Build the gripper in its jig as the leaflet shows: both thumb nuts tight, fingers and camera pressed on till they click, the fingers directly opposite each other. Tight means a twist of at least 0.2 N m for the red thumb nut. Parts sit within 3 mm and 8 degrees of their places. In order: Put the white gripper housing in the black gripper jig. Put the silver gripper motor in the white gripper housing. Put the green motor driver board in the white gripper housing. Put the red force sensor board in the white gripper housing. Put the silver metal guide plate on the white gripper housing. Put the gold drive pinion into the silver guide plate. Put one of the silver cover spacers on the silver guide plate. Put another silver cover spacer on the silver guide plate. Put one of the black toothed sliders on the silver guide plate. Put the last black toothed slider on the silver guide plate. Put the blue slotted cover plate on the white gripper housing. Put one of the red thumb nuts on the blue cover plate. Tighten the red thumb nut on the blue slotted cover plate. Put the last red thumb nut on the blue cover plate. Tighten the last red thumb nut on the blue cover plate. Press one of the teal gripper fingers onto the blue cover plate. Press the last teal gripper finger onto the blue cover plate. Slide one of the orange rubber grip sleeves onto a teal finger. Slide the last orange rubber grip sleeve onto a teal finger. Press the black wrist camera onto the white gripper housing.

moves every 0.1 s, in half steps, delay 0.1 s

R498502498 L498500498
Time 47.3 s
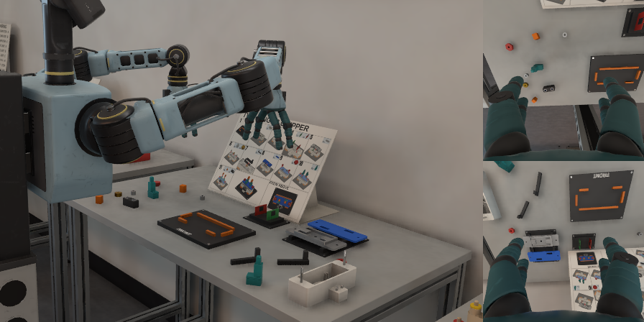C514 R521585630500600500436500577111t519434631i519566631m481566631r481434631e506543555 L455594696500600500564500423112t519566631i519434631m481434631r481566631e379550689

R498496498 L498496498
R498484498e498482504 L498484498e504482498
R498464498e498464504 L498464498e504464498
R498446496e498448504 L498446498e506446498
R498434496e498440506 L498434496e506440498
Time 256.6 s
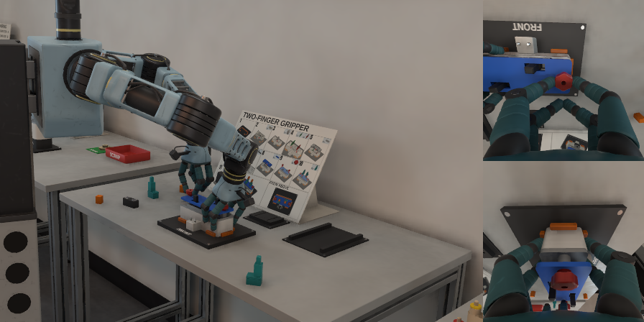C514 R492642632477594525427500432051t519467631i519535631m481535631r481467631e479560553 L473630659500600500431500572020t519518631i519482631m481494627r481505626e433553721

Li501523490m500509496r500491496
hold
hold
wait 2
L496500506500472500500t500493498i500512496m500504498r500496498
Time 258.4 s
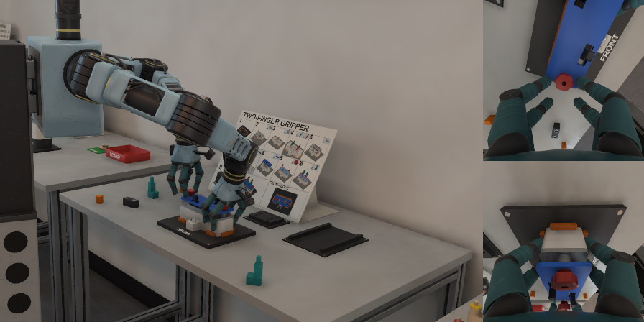C514 R492642632477594525427500432051t519467631i519535631m481535631r481467631e479560553 L465629657500600500475500403034t519525631i519475631m481475631r481524631e430558723

L500502476500342500500
L502502478500358500500
L503502482500380500500
L503500490500420498500
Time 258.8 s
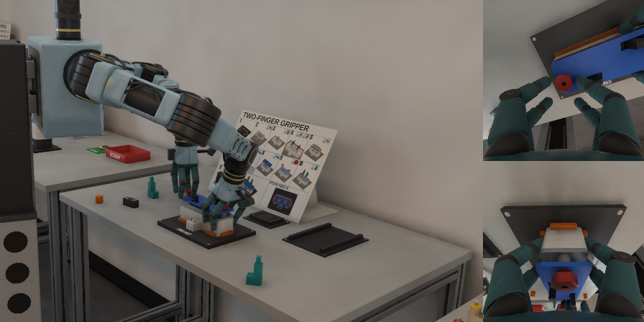C514 R492642632477594525427500432051t519467631i519535631m481535631r481467631e479560553 L466630654500600500551500414034t519525631i519475631m481475631r481525631e431561721

hold
hold
L498502500500494500500
hold
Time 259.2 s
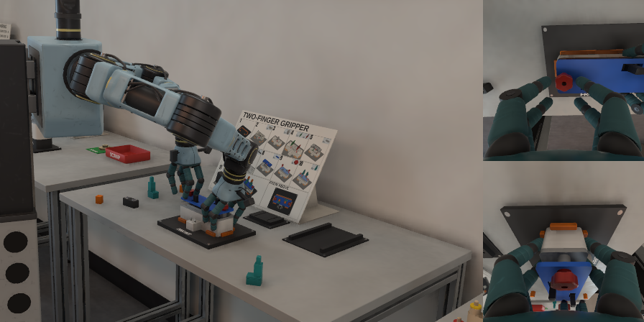C514 R492642632477594525427500432051t519467631i519535631m481535631r481467631e479560553 L466629653500600500566500425034t519525631i519475631m481475631r481525631e431562720

hold
L496502500500504500500t500494500i500506500m500506500r500494500
L496500500500508500500t500497499i500505499m500505499r500495499
L494500502500514500500t500487496i500520493m500521493r500479493
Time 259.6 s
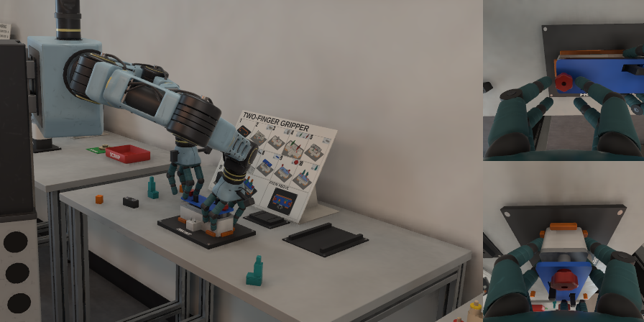C514 R492642632477594525427500432051t519467631i519535631m481535631r481467631e479560553 L466630653500600500566500425030t519523631i519477631m481477631r481523631e431562720

L496500504500520500500t500495500i500505500m500505500r500495500
L494502506500538500500t500502501i500498501m500503501r500498501
L493500510500562500500t500498500i500505499m500501501r500500501
L491502515500594500500t500485494i500525489m500520491r500480491
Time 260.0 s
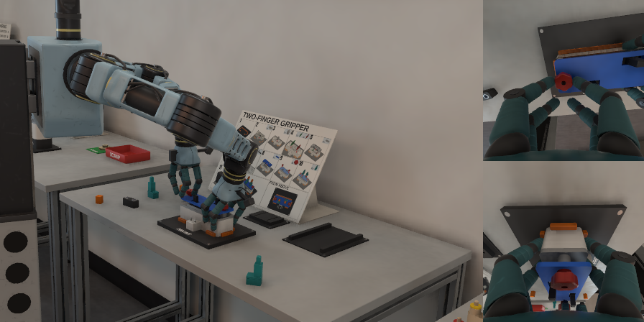C514 R492642632477594525427500432051t519467631i519535631m481535631r481467631e479560553 L466629654500600500552500414024t519520631i519480631m481486630r481515630e431561721

L493502519500620500500t500474487i500539476m500535477r500465477
L496502522500638500500t500472485i500541473m500534475r500466475
L500500524500646500500i500540474m500528479r500472479
L504500524500650500500t500474487i500539475m500526481r500473481
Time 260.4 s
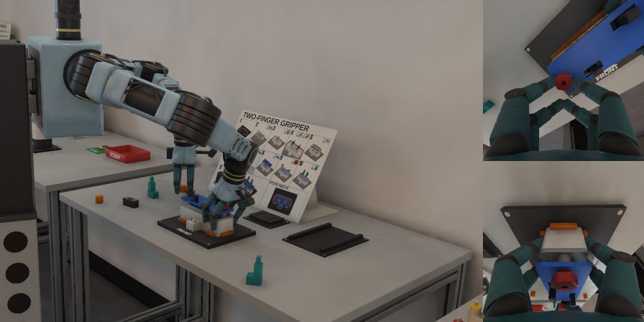C514 R492642632477594525427500432051t519467631i519535631m481535631r481467631e479560553 L465630656500600500497500400019t519517629i519483630m481495626r481505626e431559722

L508500523500652500500t500475488i500538476m500526482r500474482
L513500519498652500500m500525482
L517500517498652500500i500538477r500475483
L519500511498652500500t499476489i500537477m500525483
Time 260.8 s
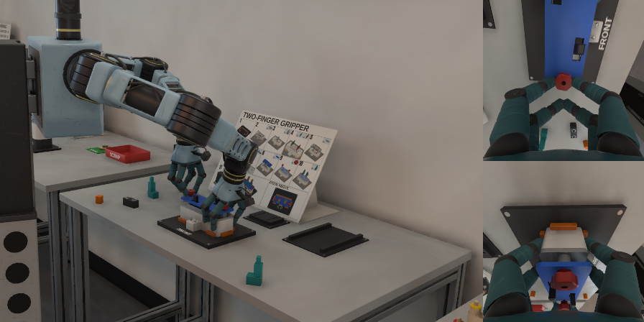C514 R492642632477594525427500432051t519467631i519535631m481535631r481467631e479560553 L467630660500600500419500441019t519517629i519483630m481495626r481505626e430556724

L521500508500652500500
L522500502500652500500
L520500498500650500500i500537478m500524484r500476484
L518500495500636500500
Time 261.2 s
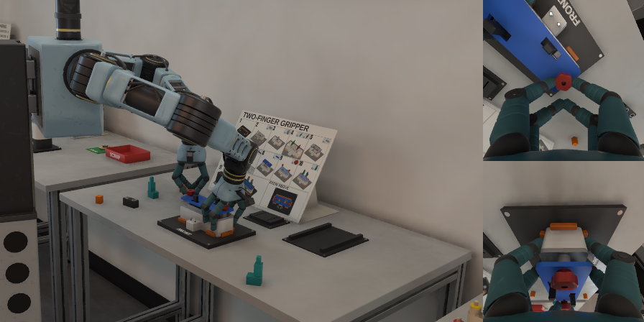C514 R492642632477594525427500432051t519467631i519535631m481535631r481467631e479560553 L470630661500600500400500508019t518518630i519483630m481495627r481505626e431554723

L514500495500612500500t501477489i500536479
L508500497500574500500m500523484
L502500498500542500500t500477490r500477485
hold
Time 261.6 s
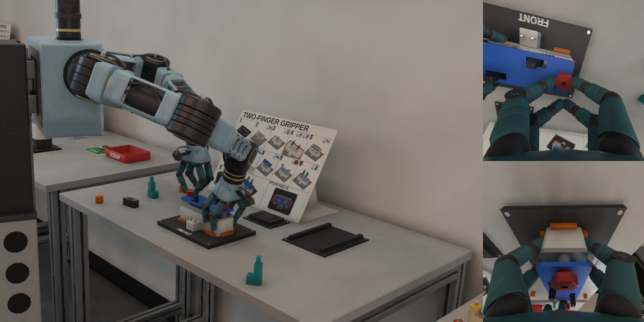C514 R492642632477594525427500432051t519467631i519535631m481535631r481467631e479560553 L473630660500600500421499561019t519518630i519483630m481495627r481505626e432553721

hold
hold
hold
L494500504500474500500t500483493i500528487m500517490r500482490
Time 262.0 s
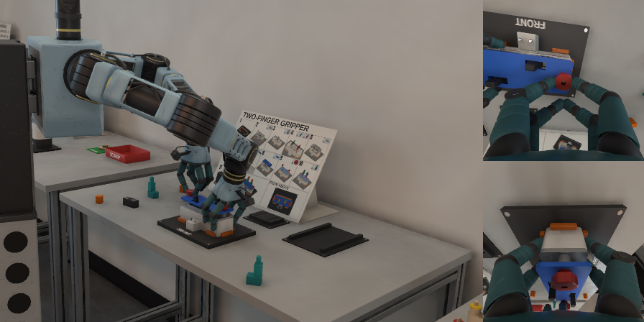C514 R492642632477594525427500432051t519467631i519535631m481535631r481467631e479560553 L473630660500600500424499565019t518517630i519483630m481495627r481505627e432553721

L489500507500444500500t500494498i500510497m500506497r500494497
L483500509500404500500t500501500i500499500m500499500r500501500
L477500508500374498500t500503500i500497500m500497500r500503500
L476502504500354498500t500505500i500496500m500495500r500505500
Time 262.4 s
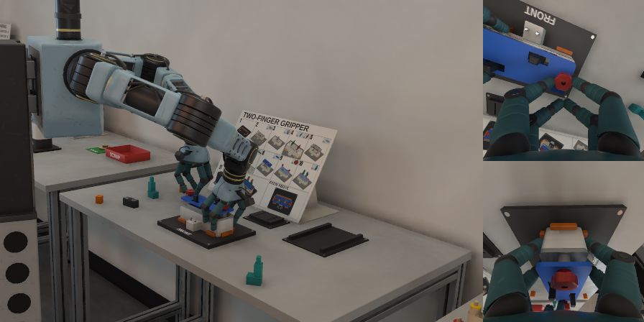C514 R492642632477594525427500432051t519467631i519535631m481535631r481467631e479560553 L471630661500600500405500530023t518520630i519480631m481493627r481507627e432554723

L472502500500346500500t500507500i500494499m500487502r500512502
L474502496500342500500t500506501i500494500m500486503r500514503
L475502492500340500500t500502501i500497500m500487503r500513503
L477502486500340500500m500491502
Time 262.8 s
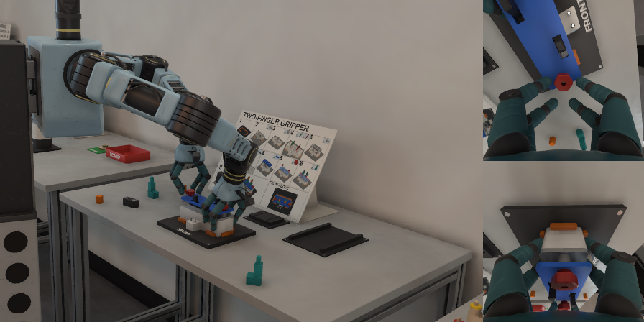C514 R492642632477594525427500432051t519467631i519535631m481535631r481467631e479560553 L467630660500600500414500450035t518526631i519474631m481481630r481520630e430556724

L479500482500340500500r500505501
Ri501469491m501469491r501529492 L486500479500340500500m500497501
L490502477500340500500
Ri501469491m501469491r501529492 L496502476500340498500
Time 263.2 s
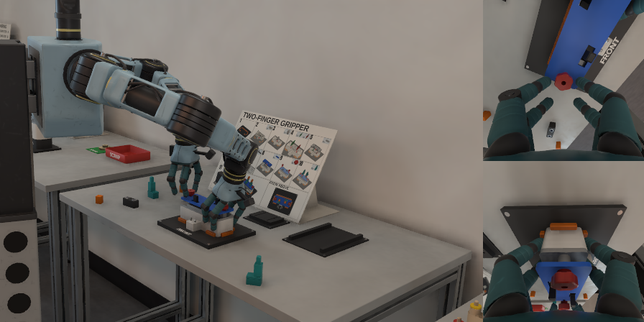C514 R492642632477594525427500432051t519467631i519535631m481535631r481467631e479560553 L465629657499600500471500404034t518525631i519474631m481476631r481524630e430558724

Ri501469491m501469491r501529492 L500502476500344498500
Ri501469491m501469490r501529491 L501500480500360500500
Ri501469491m501469490r501529491 L505502484500384500500
Ri501469491m501469490r501530491 L503502490500422500500
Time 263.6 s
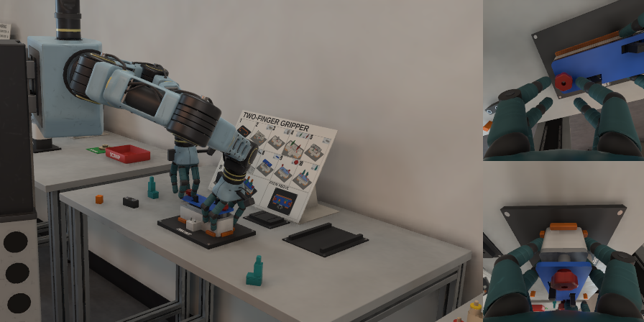C514 R492642632477594525427500432051t519467631i519535631m481535631r481467631e479560553 L466630653500600500556500417034t518525631i519475631m481475631r481524631e431562721

Ri501469491m501469491r501530492
Ri501469491m501469491r501530492
Ri501469491m501469491r501530492 L498500500
Ri501469491m501469491r501530491
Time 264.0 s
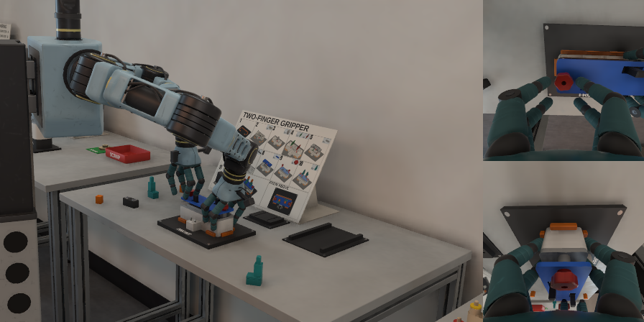C514 R492642632477594525427500432051t519467631i519535631m481535631r481467631e479560553 L466630653500600500570500429034t518525631i519475631m481475631r481524631e431562720

Ri501469491m501469491r501530491
Ri501469491m501469491r501530491 Lt500494500i500505500m500506500r500495500
Ri501469491m501469491r501530491 L496502502500502500500t500497500i500504500m500505499r500497500
Ri501469491m501469491r501530491 L496500502500506500500t500487496i500519494m500520493r500481494
Ri501469491m501469491r501530491 L496500502500512500500t500495500i500504500m500505500r500496500
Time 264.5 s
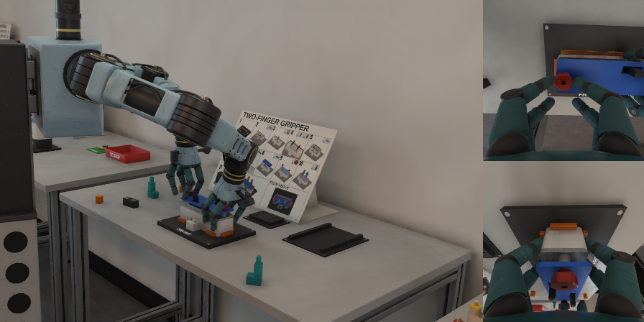C514 R492642632477594525427500432051t519467631i519535631m481535631r481467631e479560553 L466630653500600500569500428024t518520630i519480630m481482630r481519630e431562720

Ri501469491m501469491r501530491 L496500504500520498500t500501501i500500501m500502501r500498501
Ri501469491m501469491r501530491 L494500506500538498500i500497501m500498503r500501503
Ri501469491m501469491r501530491 L491502509500560500500t500489496i500518494m500514495r500486495
Ri501469491m501469491r501530491 L491502515500592500500t500475489i500535482m500532482r500468482
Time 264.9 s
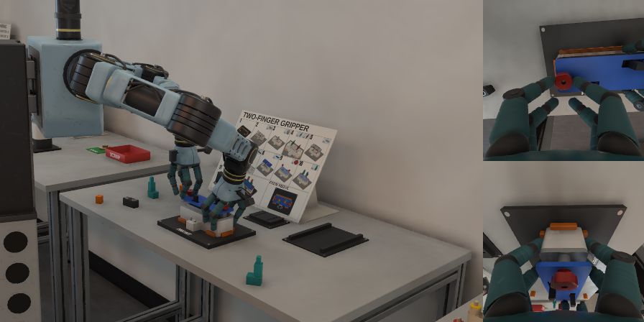C514 R492642632477594525427500432051t519467631i519535631m481535631r481467631e479560553 L466629653500600500560500420025t518520631i519480631m481485631r481516631e431562720

Ri501469491m501469491r501530491 L493502519500620500500t500470484i500542473m500538473r500462473
Ri501469491m501469491r501530491 L496500524500640500500t500474486i500538476m500526481r500474481
Ri501469491m501469491r501530491 L500500526500648500500t500476488i500536479m500524484r500476484
Ri501469491m501469491r501530491 L506500527500652500500t501478490i500535481m500522486r500478486
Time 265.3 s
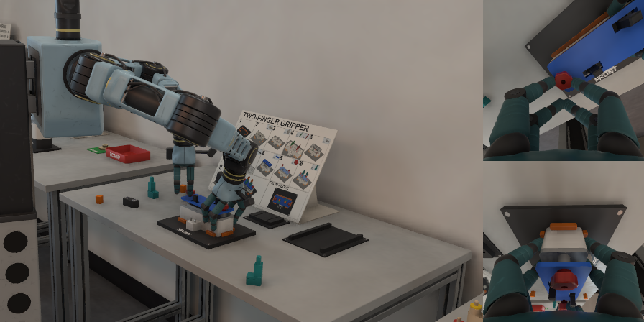C514 R492642632477594525427500432051t519467631i519535631m481535631r481467631e479560553 L465630656500600500502500400018t518517630i519482630m481495627r481505627e431560722

Ri501469491m502469491r502530491 L510500525500652500500i500534482m500521487r500479487
Ri502469491m502469491r502530491 L514500521500652500500t501479491i500533483m500520487r500480488
Ri502469491m502469491r502530491 L517500517500652500500t500480491i500532483m500520488
Ri502469491m502469491r502530491 L521500512500652500500m500519489r500481489
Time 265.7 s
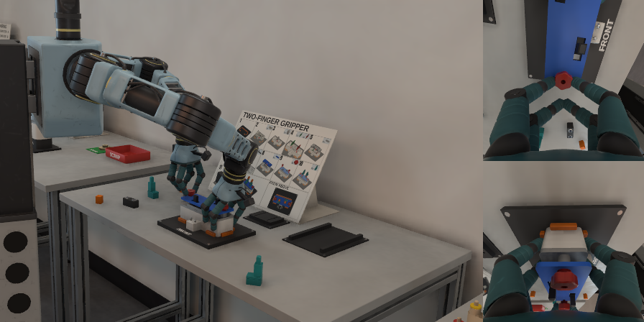C514 R492642632477594525427500432051t519467631i519535631m481535631r481467631e479560553 L466630660500600500422500437019t519517630i519482631m481495627r481505627e430556724

Ri502469491m502469491r502530491 L523500508498654500500t500480492i500531484
Ri502469491m502469491r502530491 L524500502498654500500t500481492m500518489r500482489
Ri502469491m502469491r502530491 L522500498498650500500
Ri502469491m502469491r502530491 L519500493500634500500i500530485m500517489r500483490
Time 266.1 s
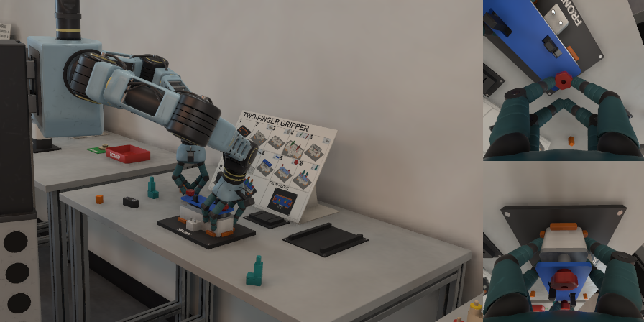C514 R492642632477594525427500432051t519467631i519535631m481535631r481467631e479560553 L470630661500600500401500514019t519517630i519482630m481495627r481506627e431554723

Ri502469491m502469491r502530491 L515500493500612500500t500482493i500529486m500517490
Ri502469491m502469491r502530491 L509500493500576500500
Ri502469491m502469491r502530491 Lm500516490r500484491
Ri502469491m502469491r502530491
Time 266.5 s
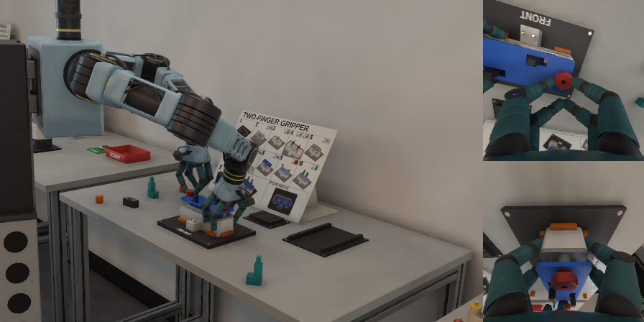C514 R492642632477594525427500432051t519467631i519535631m481535631r481467631e479560553 L472630660500600500419500559019t519518630i519482630m481495627r481506627e432553721

Ri502469491m502469491r502530491 Lt500487496i500521492m500509496r500491496
Ri502469491m502469491r502530491 Lt500492498i500513495m500502499r500498499
Ri502469491m502469491r502530491
Ri502469491m502469491r502530491 Li500513496m500502499r500498499
Ri502469491m502469491r502530491 Li501512496m500502499
Ri502469491m502469491r502530491 L494502502500486500500t500496499i500506498m500501500r500499500
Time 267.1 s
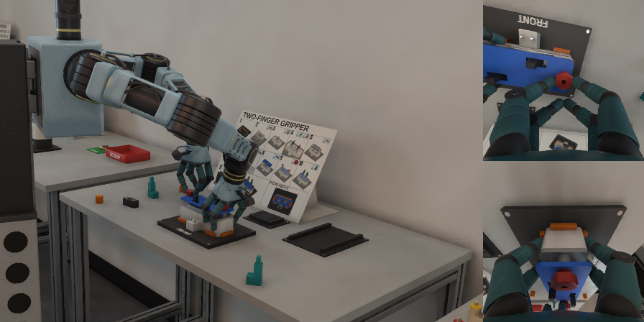C514 R492642632477594525427500432051t519467631i519535631m481535631r481467631e479560553 L473629660500600500421500561021t519519631i519482631m481494628r481507628e432553721

Ri502469491m502469491r502530491 L492502505500462498500t500501500i500501500m500501500r500499500
Ri502469491m502469491r502530491 L485502507500426498500t500502500i500498500m500498500r500502500
Ri502469491m502469491r502530491 L479502508500390498500t500504500i500496500m500496500r500504500
Ri502469491m502469491r502530491 L475502506500364500500t500507500i500492500m500487501r500512501
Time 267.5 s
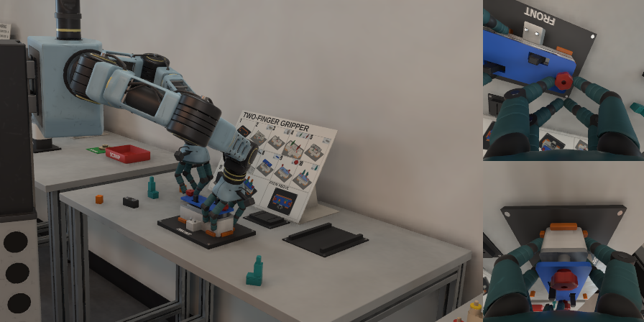C514 R492642632477594525427500432051t519467631i519535631m481535631r481467631e479560553 L471630660500600500406500534025t519521631i519479631m481492628r481509628e432554723

Ri502469491m502469491r502530491 L474500502498350500500t500506500i500492500m500486502r500513502
Ri502469491m502469491r502530491 L474500496498344500500t500502500i500497500m500487502r500512502
Ri502469491m502469491r502530491 L475500492500342500500m500492502r500508502
Ri502469491m502469491r502530491 L475502488500340500500m500495501r500505501
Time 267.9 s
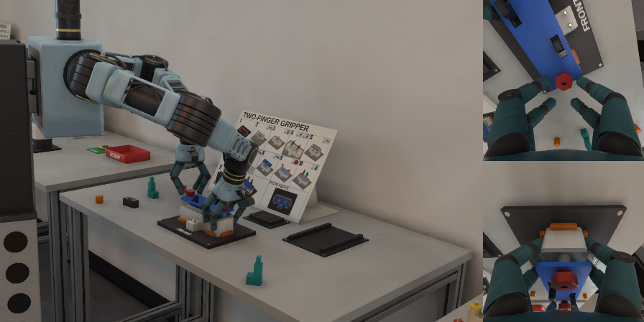C514 R492642632477594525427500432051t519467631i519535631m481535631r481467631e479560553 L468629660500600500411500455036t519526631i519474631m481478630r481522630e430555724

Ri502469491m502469491r502530491 L479502484500340500500r500503501
Ri502469491m502469491r502530491 L483502481500340500500m500498500
Ri502469491m502469491r502530491 L488502479500340500500
Ri502469491m502469491r502530491 L494502477500340500500r500501500
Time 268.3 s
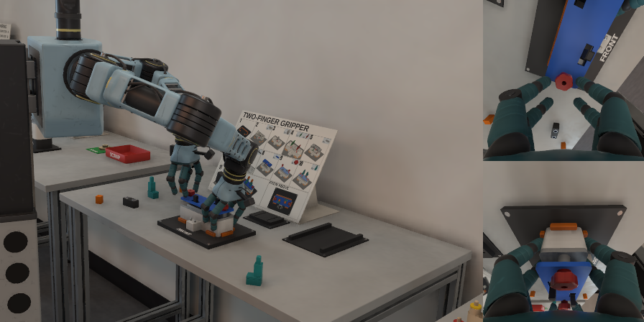C514 R492642632477594525427500432051t519467631i519535631m481535631r481467631e479560553 L465630657500600500475500403035t519525631i519474631m481475631r481524631e430558723

Ri502469491m502469491r502530491 L500502476500340498500
Ri502469491m502469491r502530491 L504502478500352498500
Ri502469491m502469491r502530491 L505502482500370498500
Ri502469491m502469491r502530491 L505500486500402500500
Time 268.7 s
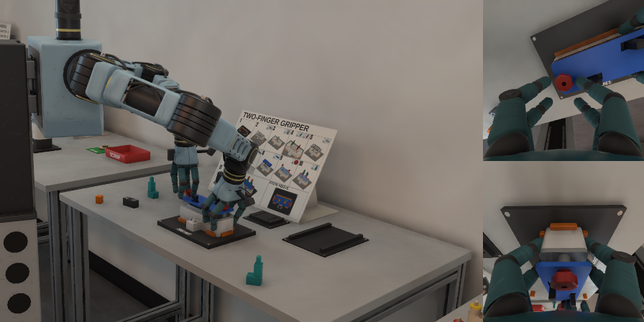C514 R492642632477594525427500432051t519467631i519535631m481535631r481467631e479560553 L466630654500600500553500415035t519525631i519474631m481475631r481525631e431562721

Ri502469491m502469491r502530491 L501500492500440500500
Ri502469491m502469491r502530491
Ri502469491m502469491r502530491
Ri502469491m502469491r502530491
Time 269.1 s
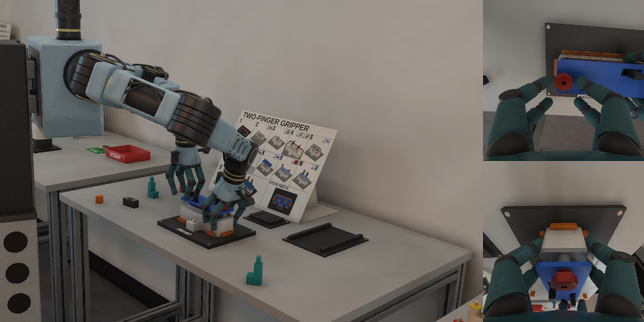C514 R492642632477594525427500432051t519467631i519535631m481535631r481467631e479560553 L466630653500600500573500432035t519525631i519474631m481475631r481525631e431563719

Ri502469491m502469491r502530491 L498502502
Ri502469491m502469491r502530491
Ri502469491m502469491r502530491 L498502502500502500500t500490500i500511500m500510500r500490500
Ri502469491m502469491r502530491 L498502502500504500500t500492498i500512497m500511497r500489497
Ri502469491m502469491r502530491 L496502502500510500500t500496500i500504500m500503500r500496500
Ri502469491m502469491r502530491 L496500504498516500500m500504500r500496500
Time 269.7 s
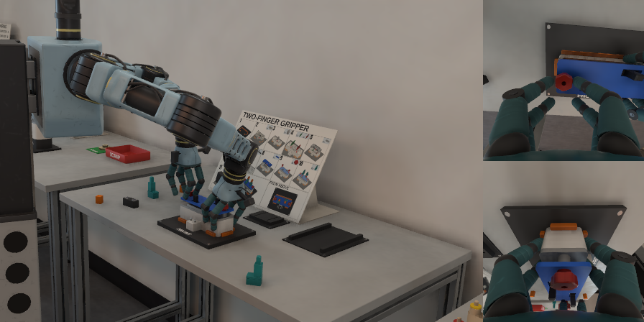C514 R492642632477594525427500432051t519467631i519535631m481535631r481467631e479560553 L466630653500600500572500431022t519519631i519481631m481483630r481517630e431563719

Ri502469491m502469491r502530491 L494500506498530500500
Ri502469491m502469491r502530491 L493500508500548500500m500503501
Ri502469491m502469491r502530491 L491502511500578500500t500491497i500513496m500510496r500489496
Ri502469491m502469491r502530491 L491502517500610500500t500479491i500530486m500526486r500474486
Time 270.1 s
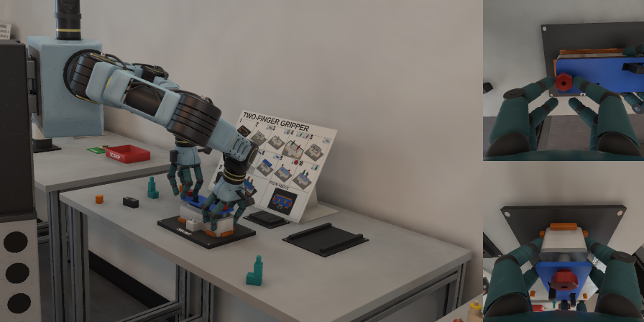C514 R492642632477594525427500432051t519467631i519535631m481535631r481467631e479560553 L466630653500600500563500422024t519520631i519480631m481484631r481516631e431562720

Ri502469491m502469491r502530491 L492502521500634500500t500471485i500541474m500536475r500464475
Ri502469491m502469491r502530491 L494500526500646500500t500474487i500538477m500526482r500474482
Ri502469491m502469491r502530491 L498500526500652500500t500475488i500536479m500523486r500477485
Ri502469491m502469491r502530491 L502500526500654500500t500476489i500535480m500521487r500479487
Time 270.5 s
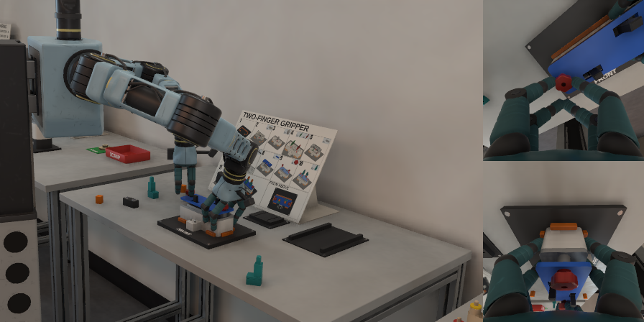C514 R492642632477594525427500432051t519467631i519535631m481535631r481467631e479560553 L465630656500600500504500400019t519517630i519483630m481495626r481505626e431559722

Ri502469491m502469491r502530491 L508500523500656500500t499477489i500534480
Ri502469491m502469491r502530491 L512500521500656500500t499477490i500533482m500520488r500480488
Ri502469491m502469491r502530491 L517500517500654500500t499478490m500519488r500481488
Ri502469491m502469491r502530491 L519500513500654500500t500478491i500532483m500518489r500481489
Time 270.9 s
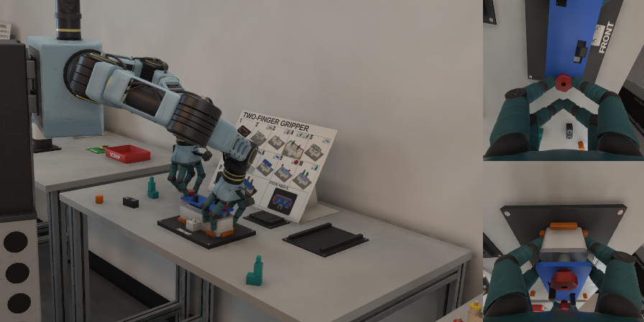C514 R492642632477594525427500432051t519467631i519535631m481535631r481467631e479560553 L466630659500600500429500429019t519517630i519482631m481495626r481505626e430556724

Ri502469491m502469491r502530491 L521500510500654500500t500479491r500482489
R498500500i502469491m502469491r502530491 L522500504500656500500i500531484m500517490
Ri502469491m502469491r502530491 L522500500500646500500
Ri502469491m502469491r502530491 L518500497500628500500t500480491i500530484r500483490
